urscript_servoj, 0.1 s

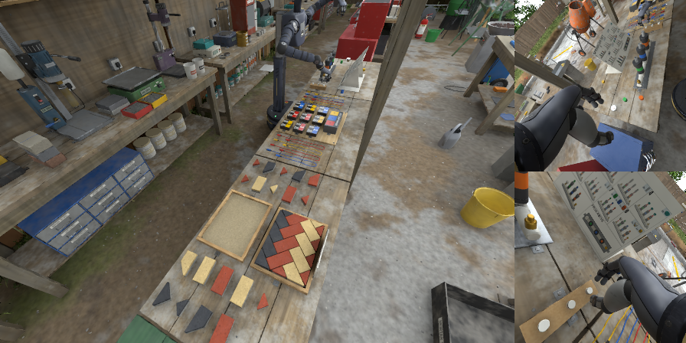R joints 30 78 -49 101 86 -38 -16, 491 -394 82, 0 0 -100, 86 51 0, 28, tips 15 25 125, 23 68 125, 6 68 126, -10 40 66, -21 39 60. L joints 83 97 -50 97 120 -93 -35, 369 480 423, 0 -1 -100, -71 71 -1, 60, tips 15 -10 124, 24 -84 125, 6 -84 125, -10 -40 66, -22 -39 59. Torso joints 731. Base. Camera 864 -2421 959, -34 60 -72, 89 45 -5
servoj([0.5198, 1.3594, -0.8487, 1.7548, 1.4995, -0.6654, -0.2876]) # right
rq_move(181) # right
set_thumb([0.015, 0.025, 0.125]) # right
set_index([0.023, 0.068, 0.125]) # right
set_middle([0.006, 0.068, 0.126]) # right
set_ring([-0.010, 0.040, 0.066]) # right
set_little([-0.021, 0.039, 0.060]) # right
servoj([1.4455, 1.6976, -0.8655, 1.6952, 2.1002, -1.6298, -0.6093]) # left
rq_move(96) # left
set_thumb([0.015, -0.010, 0.124]) # left
set_index([0.024, -0.084, 0.125]) # left
set_middle([0.006, -0.084, 0.125]) # left
set_ring([-0.010, -0.040, 0.066]) # left
set_little([-0.022, -0.039, 0.059]) # left
set_torso([0.731])
set_base([0.000, 0.000, 0.0000])

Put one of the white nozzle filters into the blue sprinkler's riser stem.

servoj([0.5170, 1.3554, -0.8506, 1.7530, 1.4943, -0.6617, -0.2858]) # right
set_index([0.023, 0.067, 0.125]) # right
set_middle([0.007, 0.068, 0.126]) # right
set_ring([-0.010, 0.040, 0.067]) # right
set_thumb([0.016, -0.009, 0.124]) # left
set_index([0.024, -0.085, 0.125]) # left
set_little([-0.021, -0.039, 0.058]) # left
set_base([0.000, 0.000, 0.0003])
